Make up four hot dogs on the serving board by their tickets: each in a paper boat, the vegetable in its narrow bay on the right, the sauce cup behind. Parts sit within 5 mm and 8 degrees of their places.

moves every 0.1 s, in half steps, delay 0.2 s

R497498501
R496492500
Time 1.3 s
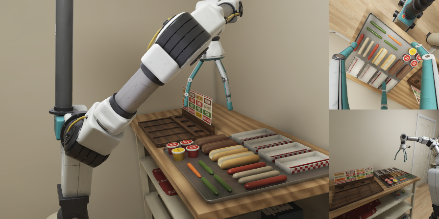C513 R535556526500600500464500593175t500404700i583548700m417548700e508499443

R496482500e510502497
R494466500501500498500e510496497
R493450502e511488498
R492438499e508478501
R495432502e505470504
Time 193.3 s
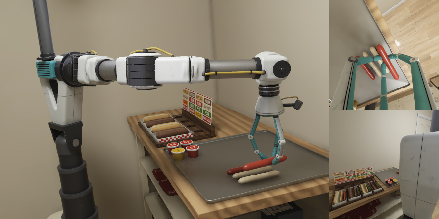C513 R571597497500600500430500428020t500485698i517510699m487505698e481517483

R442478608i489492496m506500498
R436484623501500496500
R431492630501500496500
R429494631501500496500
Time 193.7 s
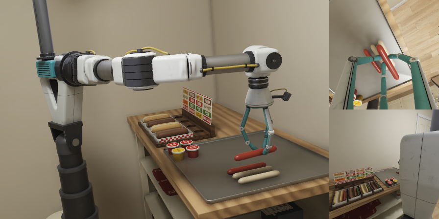C513 R564593510501600500430501428020t500485698i518510699m487505698e478517480

R429494631502500494500m507501499
R428494633504500495500e507504505
R430494634504500495500e515510510
R428494633504500495500
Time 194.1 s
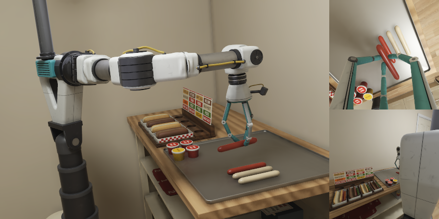C513 R554592531504600500430503428020t500485698i518510699m487506698e477516480

R430494632i489494496m506498498
R428494633502500494500
R428494633502500494500
R428494633502500494500
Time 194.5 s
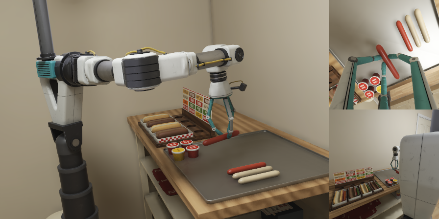C513 R543592553508600502430507428020t500485698i518510699m487505698e482518484

R429494631502500494500
R430494632
R430496632504500495500
R430494632504500495500
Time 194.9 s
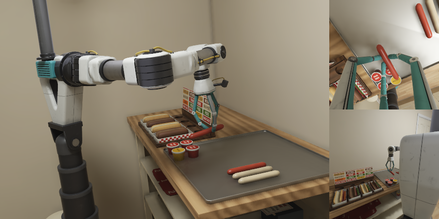C513 R532591574511599502431509429020t500485698i517510699m487505698e492519492

R429496631504500495500i490492497m507500498
R428494633502498494500e573514605
R429494631502498494500
R428494633502500494500
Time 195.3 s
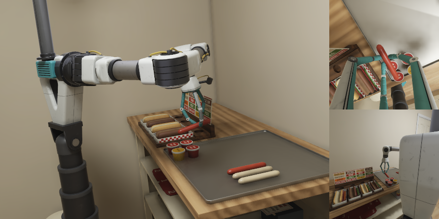C513 R522591596514599504431513429020t500485698i518510699m487505698e504522508

R429494631502500494500
R429496631502500494500
R429494631502500494500
R429494631502500494500e532504653
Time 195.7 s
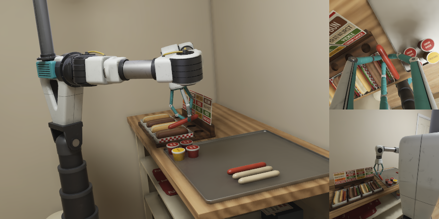C513 R511590618517598505432515429020t500485698i518510700m488505698e515524531

R429496631502500494500
R432500628502500494500
R439510616
R446522597
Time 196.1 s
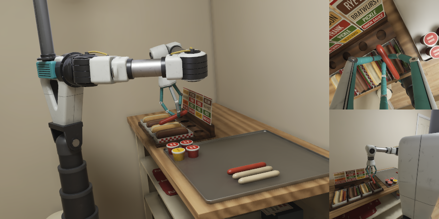C513 R501590639520598505432518429020t500485698i518510700m488505698e520525557

R462530567503500499500
R478534536
R488528515
R494518504
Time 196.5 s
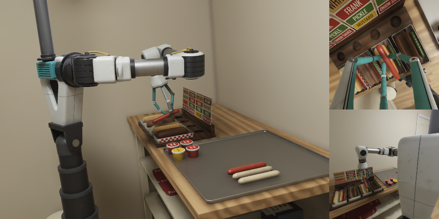C513 R493594654521598506432519429020t500485698i518510700m488505698e519528573

R497508503
hold
R496500500
hold
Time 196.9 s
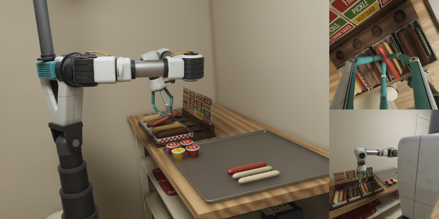C513 R492597656521597506432520429020t500485698i518510700m488505698e519529573

Ri489492496m507501498
hold
Ri488494496m506498498
hold
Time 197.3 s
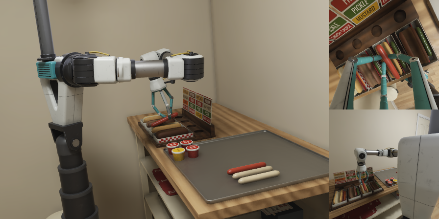C513 R492597656521597507432520429020t500485698i518510700m488506698e519529573

hold
Ri489493496m506499498
R498498499
hold
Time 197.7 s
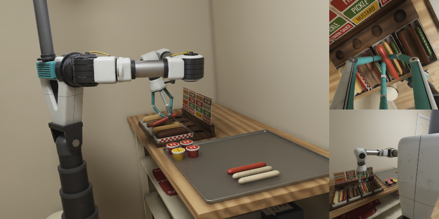C513 R492597656521597507432520429020t500485698i517511700m487505698e519529573

Ri490492496m507500498
hold
hold
R498512499497496503500
R500522500494492504500
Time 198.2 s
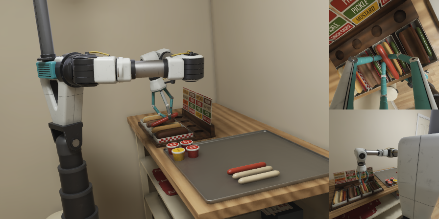C513 R492597655521597507432520429020t500485698i518510700m488505698e519529573

R500530500494492504500
R499528502497494503500
R497518501
hold
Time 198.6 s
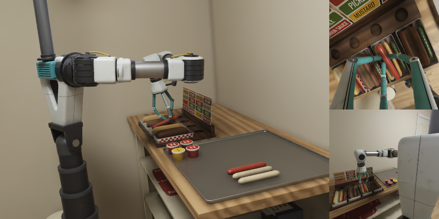C513 R493602655519598505435516426020t500485698i518510700m488505698e519531573

hold
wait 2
Rt500502499i495496498m503500499
Rt500501500i500500501m500500501
Rt500499500i501500500m499501500
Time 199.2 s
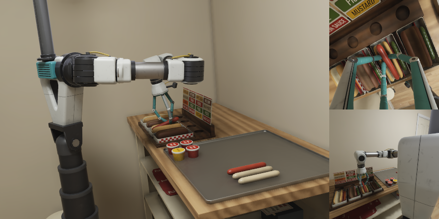C513 R493603655519598505435516426020t500485698i518510700m488505698e518532573

Rt500498500i501500500m499501500
Rt500497500i501500499m498501499
Rt500497500i502501499m497502500
Rt500494501i504502500m493505501
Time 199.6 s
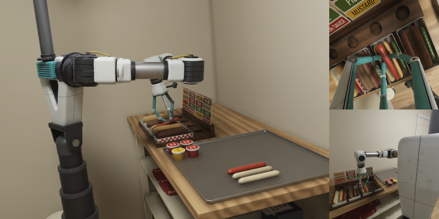C513 R493603655519598505435516426024t500483698i520511700m486506698e518532573

Rt500494501i502502500m493506501
Rt500495501m495505501
Ri499500500
R498488499m498502501
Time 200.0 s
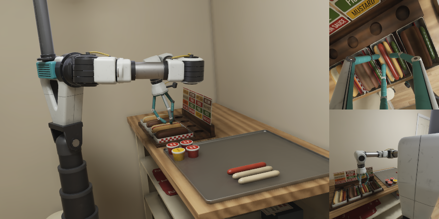C513 R493603655519598505435516426036t500476699i523513700m479511698e518532573

R499472497
R506458483
R518452458
R534460427t500499500
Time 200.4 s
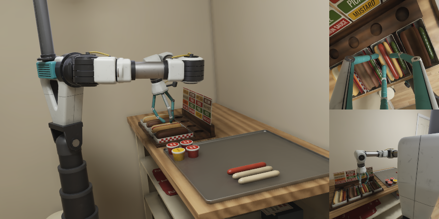C513 R493600655519598505435516426039t500475699i522513700m478513699e519530572

R547472400499502502500e504476377
R555486384
R560494375499502504500
R561500373499502504500
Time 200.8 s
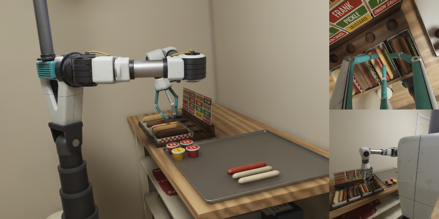C513 R500595641518598505434516426039t500474699i522513700m478513699e520527556

R564500372498502506500
R562502372498502506500
R564500372498502506500
R561500373498502506500
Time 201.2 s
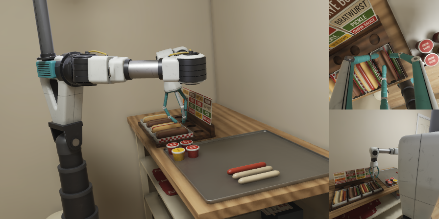C513 R510595621515599504433513427039t500474699i522513700m478513699e515525531

R563500374498502506500
R563502374
R564502372499502504500
R564502372499502504500
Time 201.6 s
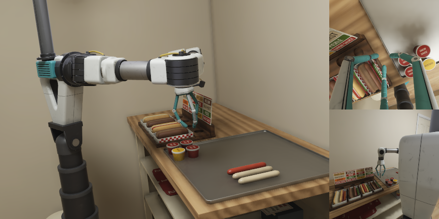C513 R521596600512599503432511427039t500474699i522513700m478513699e505523509

R562500372498504506500
R563500374
R561500373498502506500
R563500374499502504500e439486440
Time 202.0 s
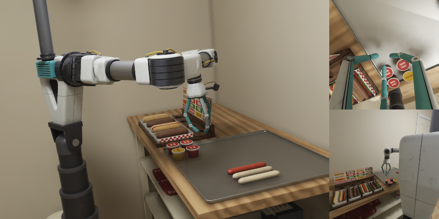C513 R531597579509600502431508428039t500474699i522513700m478513699e494520494

R562500372498502506500e446490451
R564500372499502504500e450494457
R564500372499502504500e459494467
R564500372499504504500e467494475
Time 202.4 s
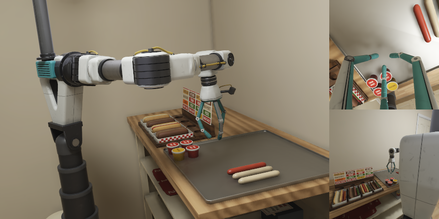C513 R542597558506600502430505429039t500474699i522513700m478513699e484518485

R564502372499504504500e477498483
R563502374498502506500
R562500372499502504500
R561500373499502504500
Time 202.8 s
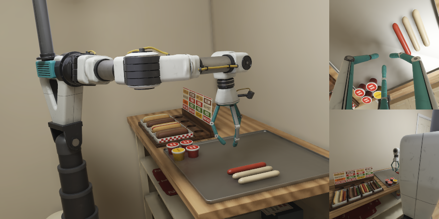C513 R552598538503600501429503430039t500474699i522513700m478513699e479517482

R561502373497502503500
R557508383
R551516395
R538522418
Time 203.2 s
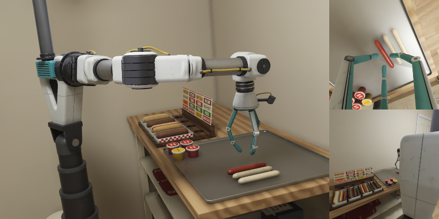C513 R562599517500600501428501431039t500474699i522513700m478513699e479517482

R523526445
R512524468
R506518485
R502510494500500500500
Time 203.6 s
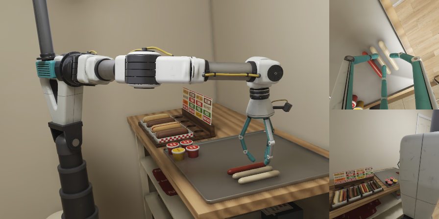C513 R568603506500600500428500431039t500474699i522513700m478513699e481517483

R498504499
hold
hold
hold
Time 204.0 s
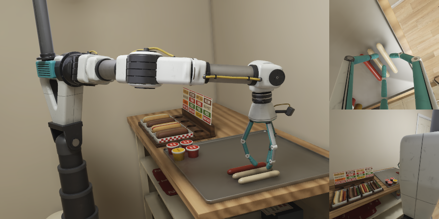C513 R568605505500600500428500431039t500474699i522513700m478513699e482517483

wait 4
R497496501
hold
hold
R499510502500498500500
R499524502500496500500
R499538502
R499542502500496500500
R497538501
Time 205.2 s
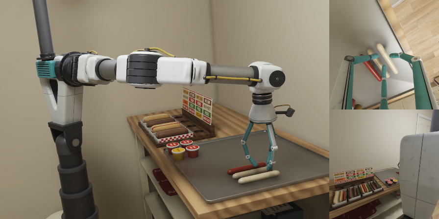C513 R569607505500600500429500430039t500474699i522513700m478513699e483517484

R497530501
hold
R496506500
R496500500e504512501
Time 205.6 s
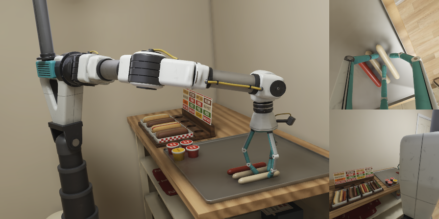C513 R569614505500600500430500429039t500474699i522513700m478513699e484518485

Re503510503
hold
hold
hold
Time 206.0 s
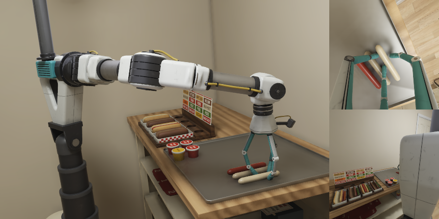C513 R569614505500600500430500429039t500474699i522513700m478513699e483519485

Rt500505500i495497500m505497500
Rt500510500m509495500
Rt500505500i495497500m504498500
Rt500505500i499500500m504498500
Rt500502499i494496498m504498499
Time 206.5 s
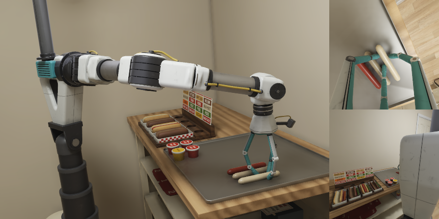C513 R569614505500600500430500429028t500481699i519511700m483510700e483519485

Rt500506498i489493496m510495497
R497490501t500506497i487492495m510495496
R497476501t500507498i487493496
R497456503i487492496m508499498
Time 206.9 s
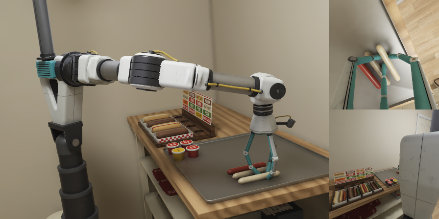C513 R569614505500600500430500429023t500483699i518510699m486507699e483519485

R495436502i489493496m507501498
R496424500i489492496
R496420500m508501498
R496434500
